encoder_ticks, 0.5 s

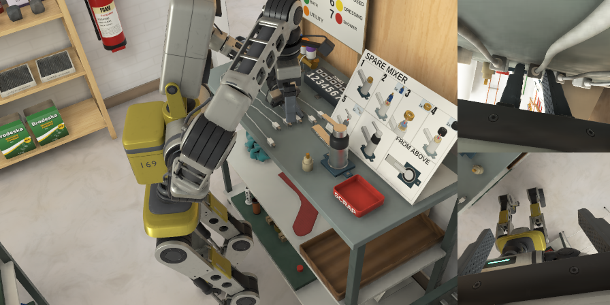R joints 163 32 -116 87 -31 112 -127, 301 -163 460, 0 0 -100, 0 -100 0, 110. L joints 93 87 -128 101 -15 41 -110, 391 309 16, 37 -78 -50, 90 43 0, 25. Torso joints 405. Base. Camera 203 -975 1085, -4 73 -68, 99 -5 -12
3904,2412,732,3043,1694,3317,600,110,3103,3035,589,3195,1880,2512,800,25,405,0,0,2048

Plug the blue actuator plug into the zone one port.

3905,2412,732,3043,1694,3317,600,110,3103,3035,590,3194,1879,2513,800,0,405,0,0,2048
